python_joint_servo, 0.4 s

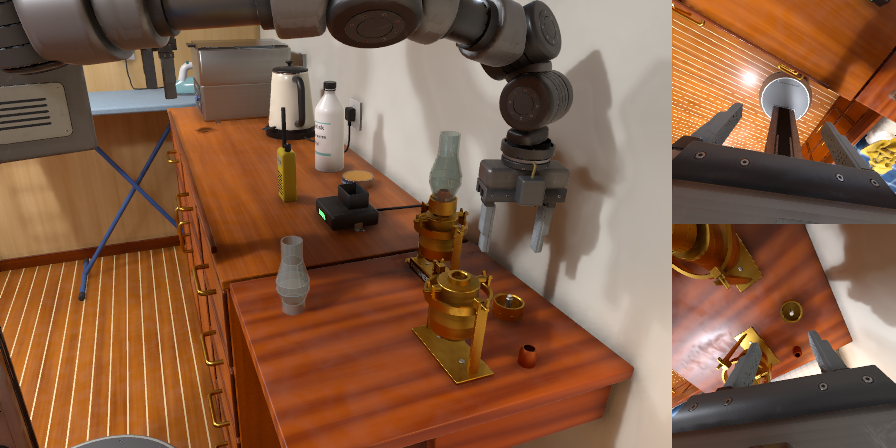R joints 101 40 -132 50 -67 29 -134, 606 -539 141, 0 0 -100, 84 -55 -1, 67. L joints 123 11 -93 142 -66 22 -135, 305 86 294, 0 0 -100, 0 -100 0, 110. Torso joints 842. Camera 9 -960 490, 51 75 -43, 83 -56 1
right.servo_j([1.755, 0.692, -2.301, 0.871, -1.173, 0.499, -2.338])
right.gripper.move(0.067)
left.servo_j([2.143, 0.194, -1.615, 2.480, -1.150, 0.388, -2.355])
left.gripper.move(0.110)
torso.move(0.842)

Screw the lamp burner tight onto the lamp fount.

right.servo_j([1.565, 0.574, -2.309, 0.600, -1.083, 0.585, -2.558])
left.servo_j([2.142, 0.193, -1.615, 2.484, -1.149, 0.385, -2.349])
